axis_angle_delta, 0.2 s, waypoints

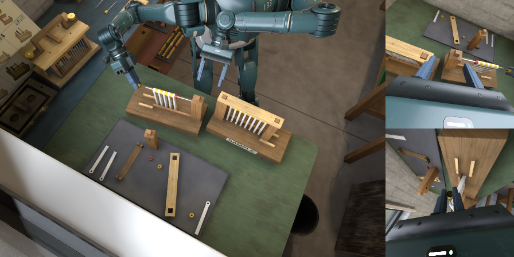R 232 -473 1012, 66 28 -70, -74 42 -52, 14. L 327 -202 1101, 63 -40 -66, -52 -85 2, 68. Base. Camera 825 -390 1907, -37 10 -92, 22 98 1

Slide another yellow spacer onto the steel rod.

right position: 0.1 0.2 -0.7; rotation: 0.89 0.22 -0.41 1.2; gripper: 0.0
left position: 0.0 0.0 0.0; rotation: 0.42 0.59 -0.69 0.1
base: 0.0 0.0 0.0
